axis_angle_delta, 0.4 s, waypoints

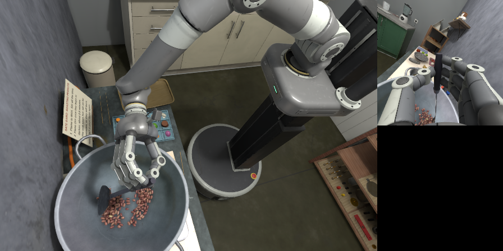R 624 370 425, -8 100 -6, 86 9 51, 9, tips 0 -22 175, 30 11 178, 0 11 178, -30 10 178. Base. Camera 615 505 950, -21 -47 -86, -98 11 18

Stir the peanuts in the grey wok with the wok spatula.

position: -3.9 0.4 0.1; rotation: 0.10 0.99 -0.03 9.6; gripper: 0.0; thumb: 0.0 2.8 -1.3; index: 0.0 -1.5 -0.7; middle: 0.0 -1.9 -0.9; ring: 0.0 -1.3 -0.6
base: 0.0 0.0 0.0
